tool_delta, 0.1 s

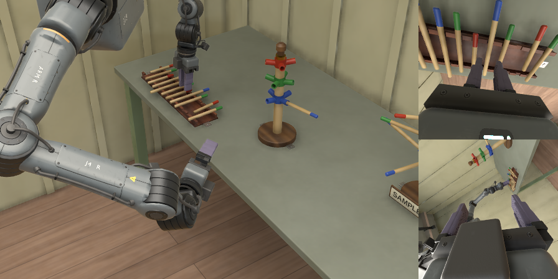R -39 825 1026, 25 18 95, -35 93 -9, 94. L -121 1081 1802, -9 99 -5, 52 0 -85, 27. Base. Camera 1156, -2 59 80, 100 3 0

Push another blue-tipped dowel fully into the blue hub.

R500500500 L500499510500500500500
